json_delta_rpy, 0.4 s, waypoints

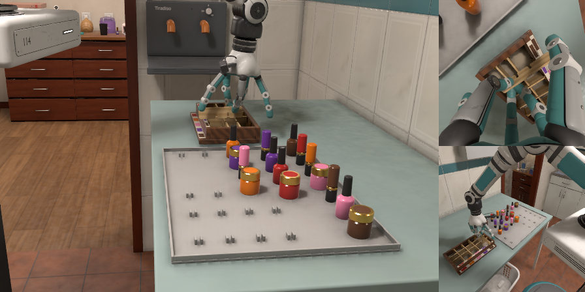R 515 350 88, -11 1 -99, -22 97 3, 2, tips 0 -8 146, 89 -29 145, 6 7 148, -6 7 148, -89 -29 145. Base. Camera 569 -847 394, -7 94 -33, 100 9 3

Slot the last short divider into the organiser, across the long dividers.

{"arm": {"position": {"x": -1.4, "y": -0.4, "z": -13.6}, "rotation": {"roll": 0.5, "pitch": 0.5, "yaw": -0.8}, "grip": 0.00, "thumb": {"thumb_x": 0.0, "thumb_y": 9.2, "thumb_z": -5.7}, "index": {"index_x": -0.1, "index_y": 0.1, "index_z": 0.1}, "middle": {"middle_x": -8.8, "middle_y": -9.0, "middle_z": -7.0}, "ring": {"ring_x": 8.2, "ring_y": -9.9, "ring_z": -7.7}, "little": {"little_x": 0.2, "little_y": 0.0, "little_z": 0.1}}, "base": {"forward": -0.3, "left": 0.6, "turn_left": 0.0}}
